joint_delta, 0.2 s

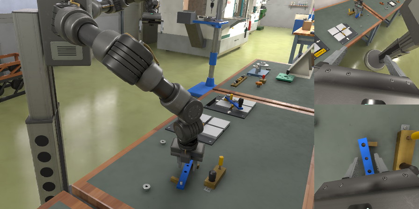R joints 77 64 -119 84 -34 11 -130, 475 -482 28, 16 30 -94, 88 -48 0, 44. L joints 94 64 -75 107 -72 48 -131, 448 275 409, -15 -76 -63, -98 19 1, 110. Torso joints 872. Base. Camera 202 -1234 610, 18 90 -40, 98 -18 4

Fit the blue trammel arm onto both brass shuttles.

R496498500497504500500500 L500499500500500500500500 B500500500
